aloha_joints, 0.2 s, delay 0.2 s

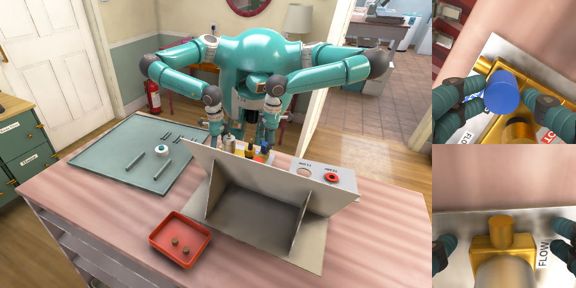R joints 95 54 -78 108 89 -73 -95, 448 -76 874, 0 16 -99, -98 18 3, 86, tips 0 -52 145, 12 51 147, -12 51 147. L joints 111 55 -89 112 -82 76 96, 430 96 924, 0 0 -100, 95 31 0, 32, tips 0 25 146, 12 -24 146, -12 -24 146. Torso joints 446. Base. Camera 1174 78 1460, -78 -19 -60, -24 97 1
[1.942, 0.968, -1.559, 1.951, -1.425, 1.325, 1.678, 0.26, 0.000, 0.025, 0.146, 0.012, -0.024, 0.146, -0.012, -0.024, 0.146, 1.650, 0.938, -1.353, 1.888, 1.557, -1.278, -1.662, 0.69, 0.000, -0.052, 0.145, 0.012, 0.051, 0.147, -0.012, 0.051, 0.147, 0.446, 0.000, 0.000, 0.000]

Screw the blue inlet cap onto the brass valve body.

[1.947, 0.963, -1.584, 1.946, -1.425, 1.306, 1.953, 0.28, 0.000, 0.027, 0.146, 0.012, -0.025, 0.147, -0.012, -0.025, 0.147, 1.629, 0.932, -1.368, 1.889, 1.527, -1.257, -1.656, 0.56, 0.000, -0.050, 0.146, 0.012, 0.041, 0.148, -0.012, 0.052, 0.147, 0.447, 0.000, 0.000, 0.000]
